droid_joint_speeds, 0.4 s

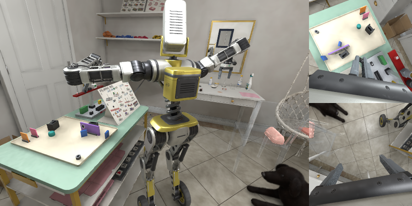R joints 29 129 -54 84 -54 78 143, 192 -649 338, 0 0 -100, 0 100 0, 110. L joints 44 83 -34 112 -112 115 119, 341 491 282, -7 40 -91, 99 16 -1, 10. Torso joints 444. Base. Camera -682 446 560, 84 -40 -37, -41 -91 4

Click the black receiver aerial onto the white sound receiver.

[0.00, 0.00, 0.00, 0.00, 0.00, 0.00, 0.00, 0.00, 1.13, -0.34, -0.92, -0.35, -0.12, 0.01, -0.51, 1.00, 0.000, 0.000, 0.000, 0.000]
